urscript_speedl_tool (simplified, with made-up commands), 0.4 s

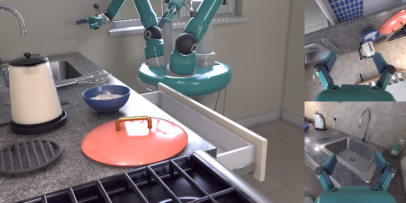R -423 223 2050, -53 7 -84, -84 -20 51, 96. L 37 169 1430, -54 73 -42, 28 -32 -91, 96. Camera 1339, -2 33 94, 100 5 0

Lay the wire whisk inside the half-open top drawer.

right: speedl(in_tool([0.000, 0.000, 0.000, 0.00, 0.00, 0.00]), a=5)
right: rq_move(0)
left: speedl(in_tool([-0.022, -0.019, 0.031, 0.03, -0.04, 0.25]), a=5)
left: rq_move(106)
